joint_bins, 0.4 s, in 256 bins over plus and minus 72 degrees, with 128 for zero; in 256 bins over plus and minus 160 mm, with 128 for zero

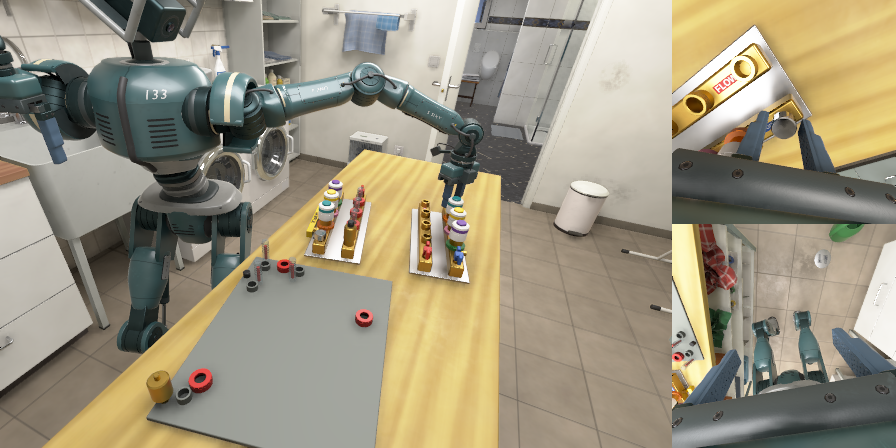R joints 122 28 -88 107 -58 97 -98, 347 -63 1152, 0 0 -100, 0 -100 0, 110. L joints 57 119 -110 47 -42 69 130, -49 794 923, 0 0 -100, -57 82 0, 37. Torso joints 386. Base. Camera 870 473 1383, -85 -1 -52, -5 100 6

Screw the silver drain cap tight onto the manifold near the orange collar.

128 128 128 128 128 128 128 255 128 128 128 128 128 128 129 0 128 128 128 128
